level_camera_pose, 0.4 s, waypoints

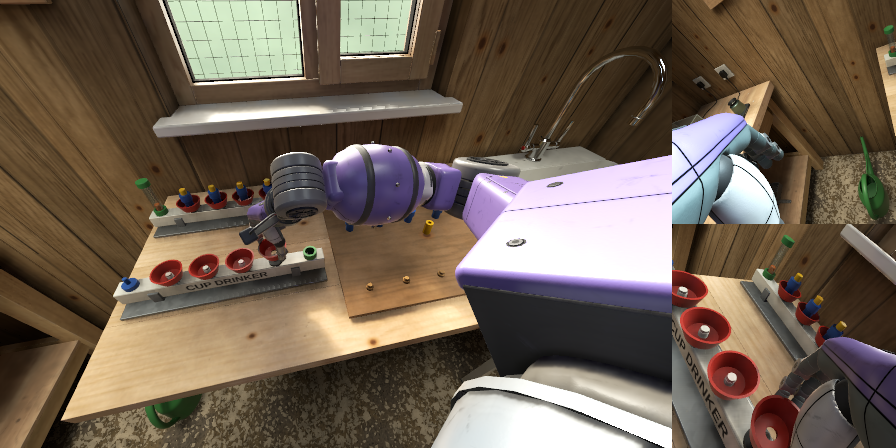R -132 377 324, 0 100 0, -69 0 73, 46, tips 15 14 125, 24 76 126, 6 75 125, -10 43 56. L -477 135 -106, 0 100 0, 69 0 -72, 96, tips 15 12 123, 21 -106 124, 4 -106 125, -13 -107 122. Base. Head -44 44. Camera 475, 0 70 72, 100 0 0
R467594331500600500431500573046t500500500i500500500m500500500r500500500 L381534223500600500569500428096t500500500i500500500m500500500r500500500 B500500500 E500500

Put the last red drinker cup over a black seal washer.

R467595331501600500431500573032t501512499i499493499m500495499 L381534224500600500569500428096 E503499
